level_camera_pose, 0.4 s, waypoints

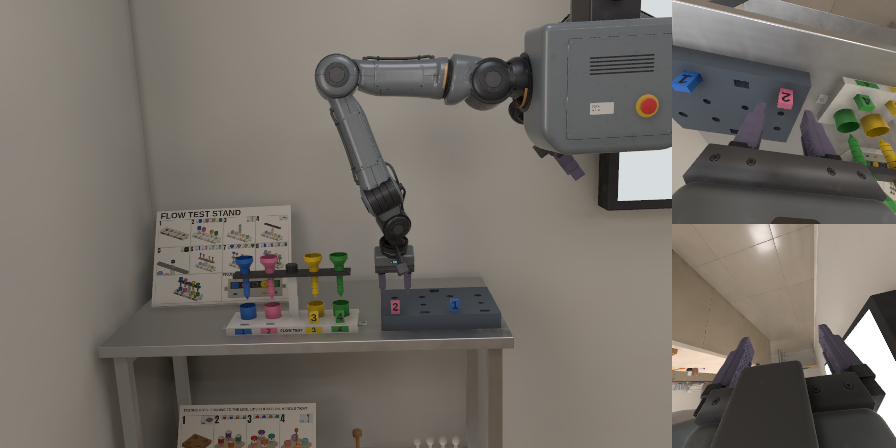R 607 239 1666, 57 81 -10, 16 0 99, 94. L 123 500 1555, 2 93 37, -100 0 7, 50. Camera 606, -1 20 98, 100 5 0
R652560667557581490516500599094 L531625639502593537400500507050

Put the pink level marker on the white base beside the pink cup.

L531636641502593537400500507050
